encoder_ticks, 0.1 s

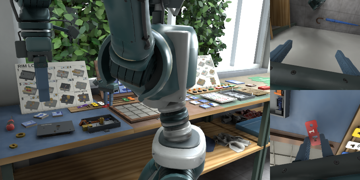R joints 79 83 -99 113 -100 72 -40, 358 -401 61, 0 0 -100, 95 -31 0, 25. L joints 18 128 4 137 133 -79 78, 252 299 319, -1 -1 -100, -64 76 0, 110. Torso joints 406. Base. Camera -84 737 452, 24 -94 -25, -97 -25 2
2942,2992,919,3336,912,2863,1595,25,2250,3506,2093,3607,3561,1145,2935,110,406,0,0,2048

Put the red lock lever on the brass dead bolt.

2935,2977,924,3363,899,2868,1480,0,2250,3506,2093,3607,3561,1145,2935,110,406,0,0,2048
